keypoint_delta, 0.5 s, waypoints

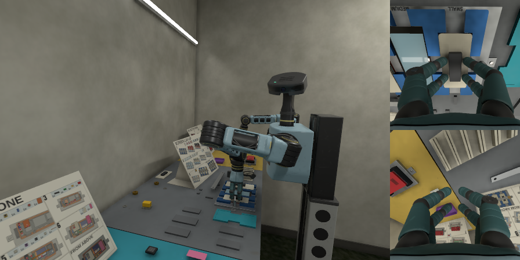R 334 359 1523, -12 98 12, -69 0 -72, 12, tips 19 -14 131, 19 14 131, -19 14 131, -19 -14 131. L 219 483 1015, 0 100 0, -31 0 -95, 26, tips 19 21 131, 19 -21 131, -19 -21 131, -19 22 131. Base. Camera 521, 0 15 99, 100 -2 0

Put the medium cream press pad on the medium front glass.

R500500500497500496503500503i500500500m500500500r500500500 L462447490518502494512495528t500508500i500492500m500492500r500508500 B500500500
